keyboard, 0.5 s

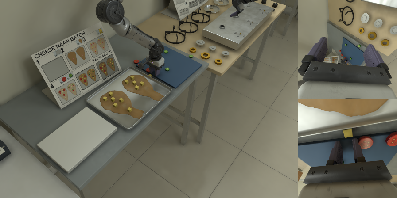R 41 1039 1210, 0 100 0, -78 0 63, 28. L 462 774 1474, -54 71 45, 54 71 -46, 94. Base. Camera 1065, 0 72 69, 100 -1 0

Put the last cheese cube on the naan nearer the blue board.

R> a9 f1 w3
